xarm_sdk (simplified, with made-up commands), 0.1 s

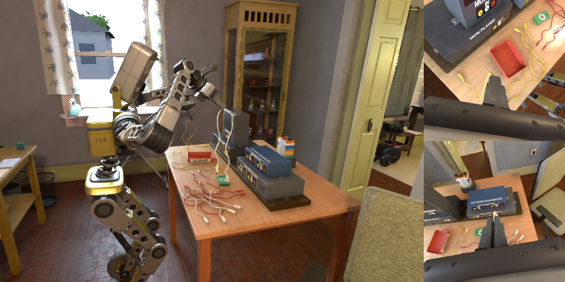R 408 -326 1228, 74 3 -67, 5 -100 0, 3. L 459 305 1031, 27 -45 -85, -85 -52 0, 0. Base. Camera 27 -1261 1409, 33 89 -31, 94 -34 2
right.set_servo_cartesian([408.3, -325.6, 1227.8, 179.9, -47.9, 2.7])
right.set_gripper_position(20)
left.set_servo_cartesian([458.7, 305.1, 1030.8, 180.0, -31.5, -58.5])
left.set_gripper_position(0)
base.move(0.0, 0.0, 0.0)

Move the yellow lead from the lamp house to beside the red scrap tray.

right.set_servo_cartesian([408.2, -325.7, 1227.9, 179.9, -47.9, 2.7])
right.set_gripper_position(30)
left.set_servo_cartesian([427.0, 297.2, 999.3, 179.8, -27.5, -55.9])
base.move(-0.1, 0.0, 0.0)
